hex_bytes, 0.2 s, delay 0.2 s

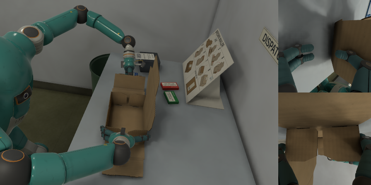R 23 695 690, 6 50 86, -100 1 7, 126, tips 0 -95 132, 12 81 142, -12 87 138. L 37 693 1008, 12 68 -72, 0 -72 -69, 45, tips 0 32 129, 12 -31 131, -12 -30 131. Base. Camera 1537, 7 58 81, 99 -12 0

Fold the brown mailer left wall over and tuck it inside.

8008008008008008000008008088058007F47FA8008008007E39438DC6E48E17D5A39800800800800800800800800800800800800
